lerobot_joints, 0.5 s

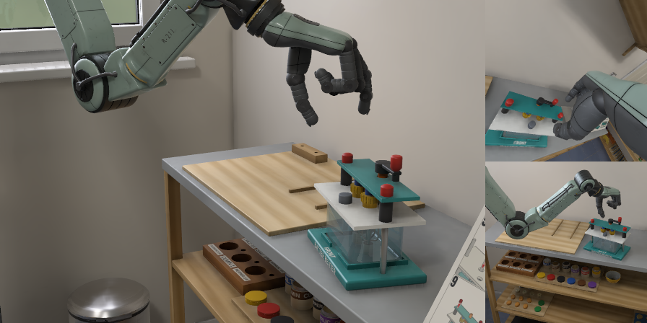R joints 62 24 105 26 -84 -26, 472 -495 262, 21 -11 -97, 86 -46 24, 39, tips 20 16 148, 20 96 150, 8 52 90, -14 48 80. Torso joints 775. Camera 3 -1412 477, 31 91 -28, 94 -33 -1
{"j1.pos": 62.0, "j2.pos": 23.6, "j3.pos": 105.2, "j4.pos": 25.8, "j5.pos": -84.0, "j6.pos": -25.7, "grip.pos": 34, "thumb_x.pos": 19.6, "thumb_y.pos": 16.0, "thumb_z.pos": 148.5, "index_x.pos": 19.7, "index_y.pos": 95.7, "index_z.pos": 150.1, "middle_x.pos": 8.0, "middle_y.pos": 52.4, "middle_z.pos": 89.7, "ring_x.pos": -13.6, "ring_y.pos": 48.2, "ring_z.pos": 79.7, "t1.pos": 774.5}

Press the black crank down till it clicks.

{"j1.pos": 62.0, "j2.pos": 23.1, "j3.pos": 106.0, "j4.pos": 24.9, "j5.pos": -83.5, "j6.pos": -24.6, "grip.pos": 34, "thumb_x.pos": 19.3, "thumb_y.pos": 15.9, "thumb_z.pos": 148.5, "index_x.pos": 19.6, "index_y.pos": 95.9, "index_z.pos": 150.1, "middle_x.pos": 8.0, "middle_y.pos": 52.5, "middle_z.pos": 89.1, "ring_x.pos": -13.6, "ring_y.pos": 48.2, "ring_z.pos": 79.6, "t1.pos": 774.6}
